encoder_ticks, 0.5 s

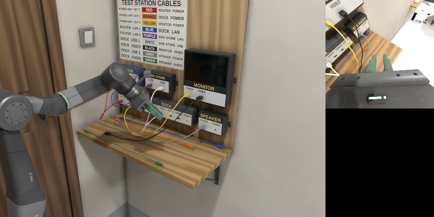R joints -3 10 74 -36 68 56, 552 -152 1007, 48 -52 -70, -74 -67 0, 20. Torso joints 125. Base. Camera -201 -777 1426, 72 58 -37, 63 -78 0
2019,2159,2890,1638,2820,2682,20,125,0,0,2048

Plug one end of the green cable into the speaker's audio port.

1928,2210,3015,1528,2909,3068,20,125,0,0,2048
